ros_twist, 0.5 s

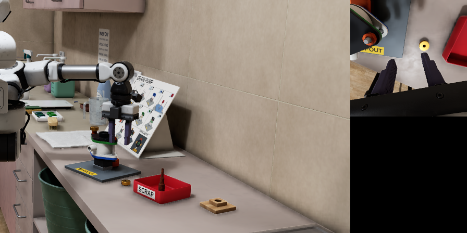R 638 94 1052, 0 0 -100, 62 -79 0, 43. Base. Camera -60 -1390 1434, 51 84 -18, 86 -51 6

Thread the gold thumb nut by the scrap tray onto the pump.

twist: {linear: {x: 0.010, y: -0.085, z: -0.171}, angular: {x: 0.00, y: 0.01, z: 0.38}}
gripper: {position: 0.043}
cmd_vel: {linear: {x: 0.000, y: 0.000}, angular: {z: 0.000}}
